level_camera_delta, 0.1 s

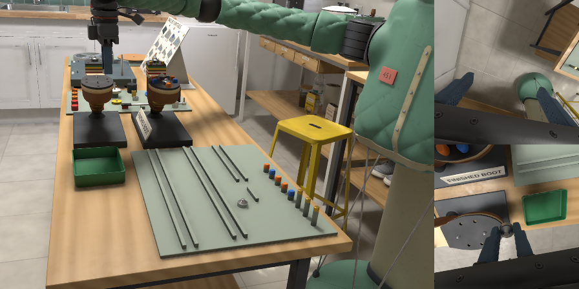R -277 268 1122, 0 100 0, 37 0 -93, 24. L 415 149 461, 0 100 0, -45 0 89, 110. Base. Camera 1306, 3 39 92, 100 -7 0

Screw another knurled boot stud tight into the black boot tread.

R473514529500471500490 L500500500500500500500
